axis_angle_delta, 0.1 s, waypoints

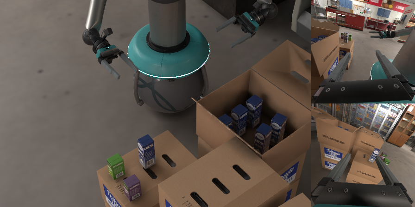R 205 -327 530, 98 10 -17, 14 -96 26, 80. L 274 92 541, 1 -99 -12, -96 -5 29, 80. Camera 1498 -984 1843, -60 36 -72, 55 83 -5

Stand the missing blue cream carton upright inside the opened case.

right position: 2.0 -0.9 -0.1
left position: 0.0 0.0 0.0
